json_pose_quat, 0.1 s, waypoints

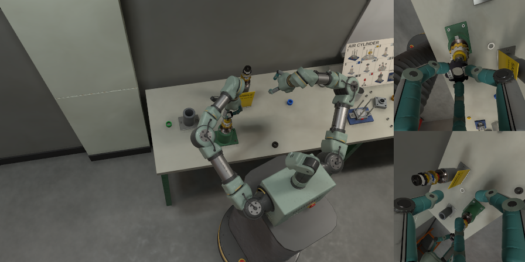R 489 -220 1209, 48 0 -87, -84 29 -46, 59, tips 0 -38 146, 33 19 146, -32 19 146. L 515 30 1111, 0 0 -100, 100 -5 0, 31, tips 0 19 144, 23 -14 145, -21 -12 145. Base. Camera -209 660 2692, 40 -24 -88, -49 -87 2
{"right": {"position": [0.489, -0.220, 1.209], "rotation": [0.200, -0.577, 0.777, -0.150], "gripper": 0.059, "thumb": [0.000, -0.038, 0.146], "index": [0.033, 0.019, 0.146], "middle": [-0.032, 0.019, 0.146]}, "left": {"position": [0.515, 0.030, 1.111], "rotation": [0.000, -0.725, -0.689, -0.003], "gripper": 0.031, "thumb": [0.000, 0.019, 0.144], "index": [0.023, -0.014, 0.145], "middle": [-0.021, -0.012, 0.145]}, "base": [0.000, 0.000, 0.000]}

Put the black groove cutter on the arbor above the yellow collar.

{"right": {"rotation": [0.198, -0.578, 0.777, -0.152], "gripper": 0.058, "index": [0.032, 0.019, 0.146], "middle": [-0.032, 0.018, 0.146]}, "left": {"position": [0.516, 0.030, 1.101], "gripper": 0.016, "thumb": [0.000, 0.002, 0.135], "index": [-0.001, 0.001, 0.132], "middle": [0.002, 0.002, 0.131]}, "base": [0.000, -0.001, 0.000]}
